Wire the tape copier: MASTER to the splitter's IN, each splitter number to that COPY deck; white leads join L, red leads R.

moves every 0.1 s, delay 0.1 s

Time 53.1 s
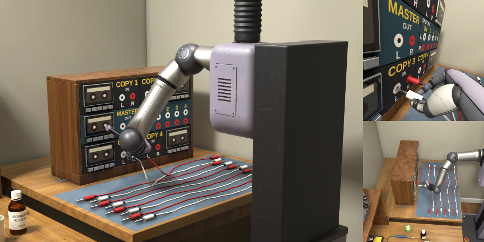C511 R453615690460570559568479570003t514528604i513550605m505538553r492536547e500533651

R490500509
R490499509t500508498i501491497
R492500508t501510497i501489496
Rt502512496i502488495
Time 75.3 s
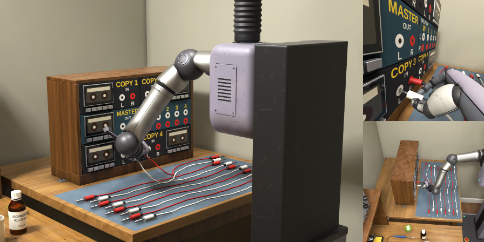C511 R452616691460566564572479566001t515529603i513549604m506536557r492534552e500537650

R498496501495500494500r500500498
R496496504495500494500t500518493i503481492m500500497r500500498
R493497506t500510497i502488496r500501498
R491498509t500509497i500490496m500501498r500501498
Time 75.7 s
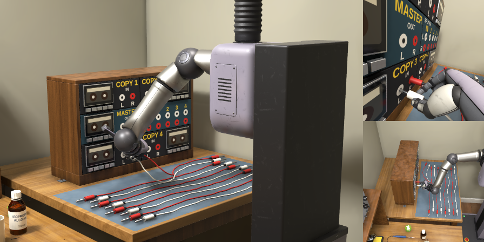C511 R451615691464571561571479567001t514529603i515550605m506537554r492534549e500536651

R490499510t502512496i500487495
Rt504515495i502485494r500501499
Rt504516494i503483493
Rt504518493i504482492
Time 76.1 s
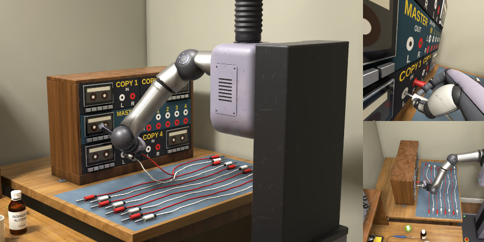C511 R450615693465571560571478567000t512531603i513549604m506537553r492535547e500537651

Rt504519491i504479490
Rt504518492i504481491
R497503503t501516493i504481491
Rt501517492i504480490
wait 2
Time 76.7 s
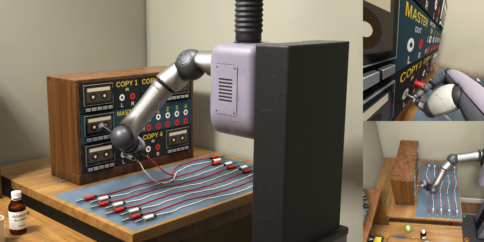C511 R449614694464571561571478567000t514533602i514546604m506537553r492536547e500537650

Rt501515494i503483492
Rt500504498i501494497m500499503r500499503
Rt499492502i499507501m500499505r500498506
Rt499487502i498511501m500499508r500498506
Rt498486503i498512502r500500505
Rt499490501i499509501r500500503
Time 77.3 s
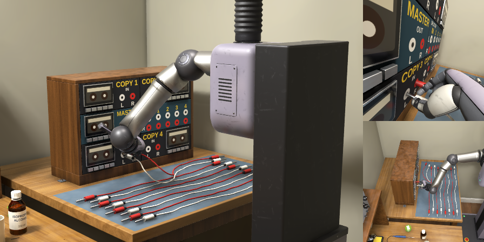C511 R449615694464571560571478567004t514527604i513552605m506536558r492534552e500538650

Rt500497500i500503500m500500502
R501498498t500501500i500499500
hold
hold
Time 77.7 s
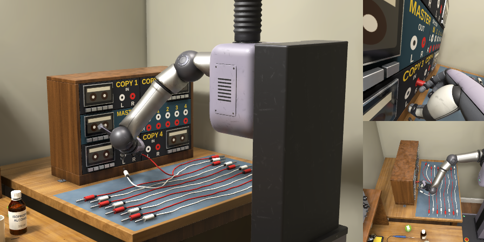C511 R449615694464571560571478567015t513520605i513559605m506536562r492534555e500538650

R502500497
R506500493
R510501489
R513502486
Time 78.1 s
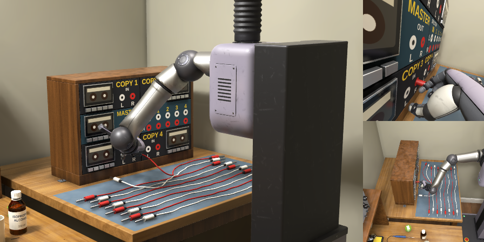C511 R449615694464571560571478567014t513521605i513558606m506536562r492534555e500538650

R514503485
R514502486
R511501489
hold
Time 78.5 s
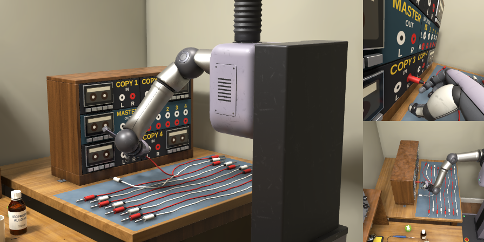C511 R453616690464571560571478567014t513521605i513558606m506536562r492534555e500536651

R504500496
hold
hold
hold
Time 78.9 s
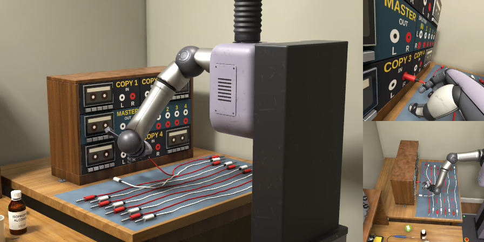C511 R455617688464571560571479567014t513521605i513558606m506536562r492534555e500535651

hold
hold
R500500499
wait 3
R496503490497501503500
R492508481495501506500
R487513468492502509500
